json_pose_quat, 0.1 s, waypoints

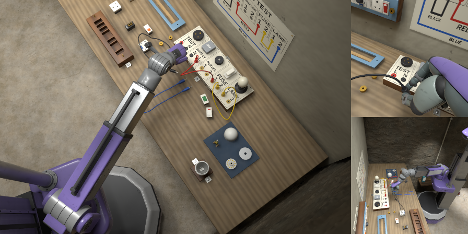R 647 467 124, -9 38 -92, 97 22 0, 0, tips 15 39 121, 16 61 122, 7 33 70, -7 29 64, -17 31 57. Base. Camera 478 -188 1391, 6 29 -96, 93 -37 -6
{"arm": {"position": [0.647, 0.467, 0.124], "rotation": [0.156, -0.610, -0.767, -0.124], "gripper": 0.000, "thumb": [0.015, 0.039, 0.121], "index": [0.016, 0.061, 0.122], "middle": [0.007, 0.033, 0.070], "ring": [-0.007, 0.029, 0.064], "little": [-0.017, 0.031, 0.057]}, "base": [0.000, 0.000, 0.000]}

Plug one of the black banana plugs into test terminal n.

{"arm": {"position": [0.662, 0.464, 0.120], "rotation": [0.201, -0.697, -0.655, -0.212], "gripper": 0.001, "thumb": [0.017, 0.053, 0.116], "index": [0.018, 0.046, 0.118], "ring": [-0.008, 0.029, 0.063], "little": [-0.016, 0.031, 0.059]}}
